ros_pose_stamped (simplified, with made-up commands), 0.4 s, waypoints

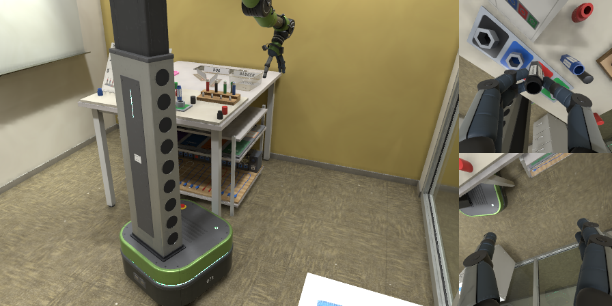R 601 -101 974, 0 0 -100, 100 0 0, 126, tips 0 -75 146, 12 74 147, -12 74 147. L 281 405 902, -1 0 -100, 83 -55 -1, 18, tips 0 17 145, 12 -19 147, -12 -17 146. Base. Camera -911 -1176 1437, 66 60 -45, 68 -74 2
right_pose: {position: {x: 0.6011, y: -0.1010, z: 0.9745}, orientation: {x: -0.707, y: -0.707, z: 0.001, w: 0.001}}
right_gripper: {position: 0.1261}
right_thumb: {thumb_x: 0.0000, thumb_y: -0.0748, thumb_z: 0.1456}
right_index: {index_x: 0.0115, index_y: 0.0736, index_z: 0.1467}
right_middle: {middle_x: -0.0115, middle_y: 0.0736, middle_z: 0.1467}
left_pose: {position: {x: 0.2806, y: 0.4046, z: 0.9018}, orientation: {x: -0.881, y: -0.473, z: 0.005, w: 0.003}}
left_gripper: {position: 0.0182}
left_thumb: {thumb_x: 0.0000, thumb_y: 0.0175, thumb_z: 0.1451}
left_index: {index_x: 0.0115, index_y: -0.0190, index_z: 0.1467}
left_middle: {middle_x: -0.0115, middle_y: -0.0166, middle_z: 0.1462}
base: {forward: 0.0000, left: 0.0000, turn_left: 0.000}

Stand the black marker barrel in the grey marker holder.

right_pose: {position: {x: 0.6010, y: -0.1011, z: 0.9742}, orientation: {x: -0.707, y: -0.707, z: 0.001, w: 0.000}}
left_pose: {position: {x: 0.2248, y: 0.4909, z: 0.8974}, orientation: {x: -0.762, y: -0.648, z: 0.006, w: 0.010}}
left_gripper: {position: 0.0036}
left_thumb: {thumb_x: 0.0000, thumb_y: 0.0077, thumb_z: 0.1419}
left_index: {index_x: 0.0115, index_y: -0.0097, index_z: 0.1437}
left_middle: {middle_x: -0.0115, middle_y: -0.0103, middle_z: 0.1437}
base: {forward: -0.0002, left: 0.0002, turn_left: 0.000}
